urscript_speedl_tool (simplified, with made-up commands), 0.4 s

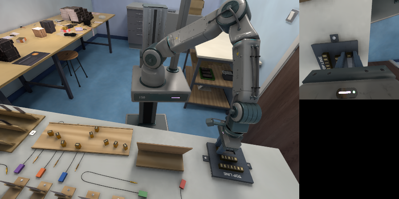R 335 546 319, 0 100 0, 15 0 99, 25. Base. Camera 1381, 4 66 75, 100 -6 0

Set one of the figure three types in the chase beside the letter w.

speedl(in_tool([0.009, 0.001, -0.042, 0.00, 0.00, 0.01]), a=5)
rq_move(197)
set_base([0.000, 0.000, 0.000])
